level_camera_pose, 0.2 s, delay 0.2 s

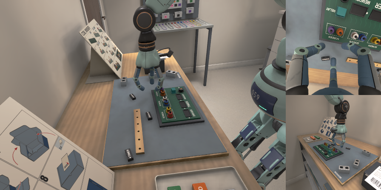R -1 342 627, 1 100 0, -22 0 -98, 50, tips 0 -33 147, 29 16 147, -29 17 147. Base. Camera 417, -5 52 85, 100 9 0
R500586407501600500478500402050t500500500i500500500m500500500 B500500500

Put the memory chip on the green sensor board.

R482588408500600500445500416050
